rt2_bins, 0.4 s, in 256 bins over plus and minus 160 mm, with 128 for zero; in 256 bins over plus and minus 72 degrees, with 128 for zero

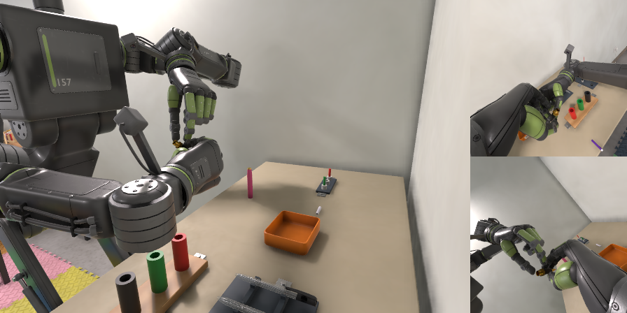R 466 -54 967, -80 60 -7, 58 80 16, 0, tips 2 43 121, 23 51 123, 6 60 127, -10 43 56, -22 42 51. L 458 -54 995, 0 -30 -95, -92 38 -12, 17, tips 15 -25 124, 15 -69 125, 6 -44 74, -10 -40 66, -22 -39 60. Base. Camera 786 -435 1087, -47 84 -27, 88 48 -4

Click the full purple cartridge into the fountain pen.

0 128 128 128 128 128 128 255 128 128 128 128 127 127 128 128 128 128 128 128 128 128 128 125 125 146 128 128 128 212 128 128 128 128 128 128 128 128 128 128 128 128 128 128 128 128 128 128
